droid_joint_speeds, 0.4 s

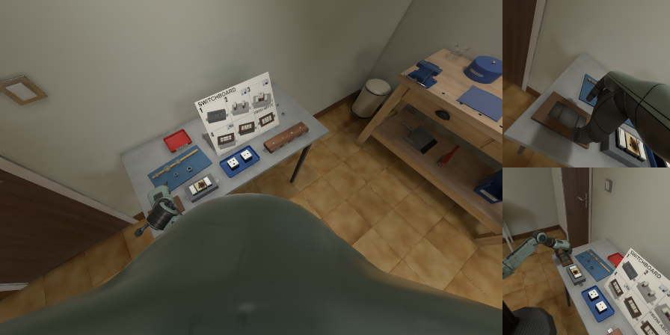R joints -56 -7 113 -16 -67 26, 372 374 65, 7 8 -99, 84 53 10, 48, tips 19 9 148, 19 100 148, 8 53 89, -13 49 80. Torso joints 713. Base. Camera 96 -1 875, 49 -2 -87, -3 -100 0

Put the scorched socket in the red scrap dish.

[0.44, -0.30, 0.32, 0.26, 0.53, -0.38, 0.73, 0.003, 0.025, -0.040, 0.005, -0.017, -0.029, 0.000, 0.000, 0.000, 0.000, 0.000, 0.000, 0.000, 0.000, 0.000, 0.000]
